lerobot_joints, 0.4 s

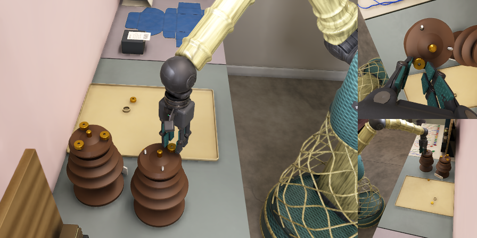R joints 138 6 18 82 -19 -60 -10, 851 -133 1066, 0 0 -100, 49 -87 0, 33. Torso joints 601. Base. Camera 1189 420 1765, -39 -62 -69, -87 49 5
{"j1.pos": 138.1, "j2.pos": 6.1, "j3.pos": 17.9, "j4.pos": 82.5, "j5.pos": -18.9, "j6.pos": -59.6, "j7.pos": -9.6, "grip.pos": 30, "t1.pos": 601.1, "forward.pos": 0.0, "left.pos": 0.0, "turn_left.pos": 0.0}

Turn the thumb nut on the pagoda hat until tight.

{"j1.pos": 133.9, "j2.pos": 13.9, "j3.pos": 28.7, "j4.pos": 80.7, "j5.pos": -33.4, "j6.pos": -64.2, "j7.pos": -56.2, "grip.pos": 30, "t1.pos": 601.1, "forward.pos": 0.0, "left.pos": 0.0, "turn_left.pos": 0.0}
